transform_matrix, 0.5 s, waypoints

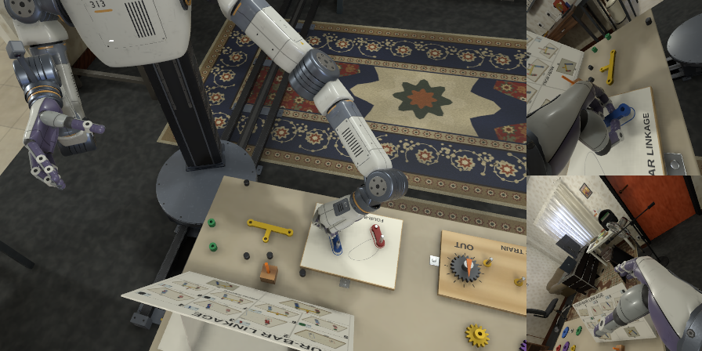R 553 -35 431, 55 81 -21, 82 -57 -7, 96, tips 15 -12 123, 21 106 124, 4 106 125, -13 107 122, -28 104 102. L 556 438 21, 0 -4 -100, -2 100 -4, 4, tips 18 -33 106, 18 -59 107, 6 -45 62, -10 -43 56, -22 -42 51. Base. Camera 1022 315 949, -58 -3 -82, 9 99 -10
right matrix: 0.175 0.820 0.545 0.553 0.137 -0.569 0.811 -0.035 0.975 -0.068 -0.212 0.431; gripper: 0.096; thumb: 0.015 -0.012 0.123; index: 0.021 0.106 0.124; middle: 0.004 0.106 0.125; ring: -0.013 0.107 0.122; little: -0.028 0.104 0.102
left matrix: -1.000 -0.020 0.001 0.556 -0.020 0.999 -0.035 0.438 0.000 -0.035 -0.999 0.021; gripper: 0.004; thumb: 0.018 -0.033 0.106; index: 0.018 -0.059 0.107; middle: 0.006 -0.045 0.062; ring: -0.010 -0.043 0.056; little: -0.022 -0.042 0.051
base: 0.000 0.000 0.000

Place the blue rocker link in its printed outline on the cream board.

left matrix: -1.000 -0.020 0.001 0.556 -0.020 0.999 -0.035 0.438 0.000 -0.035 -0.999 0.006; gripper: 0.000; thumb: 0.018 -0.042 0.102; index: 0.020 -0.049 0.102; middle: 0.006 -0.044 0.063; ring: -0.010 -0.043 0.055; little: -0.022 -0.042 0.050
